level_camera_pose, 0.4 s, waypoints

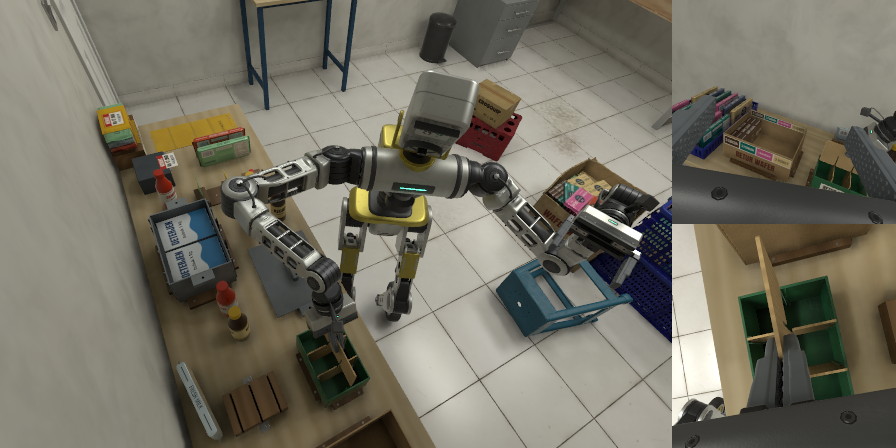R 85 881 278, 23 87 -44, -88 0 -47, 2. L 535 570 354, -68 7 -73, -73 5 68, 110. Base. Camera 1067, 7 81 59, 100 -9 0
R521720320523587456412500453002 L634643338432507427427505568110 B500500500

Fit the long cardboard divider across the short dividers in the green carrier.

R520732319523587456412500453000
